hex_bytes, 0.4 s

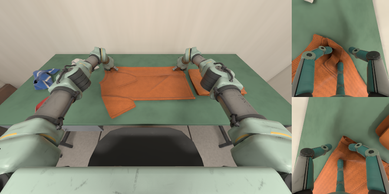R 277 506 713, -1 81 59, 1 59 -81, 50, tips 0 -33 147, 29 17 147, -29 17 146. L -284 506 710, -1 81 58, 0 -58 81, 50, tips 0 33 147, 29 -17 146, -29 -16 147. Base. Head 0 52. Camera 1334, 0 79 61, 100 0 0

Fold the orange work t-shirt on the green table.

8097BE7857998047FCA4480080080080080080080080080081183C78085B7FC800A5B80080080080080080080F801800800800800800800
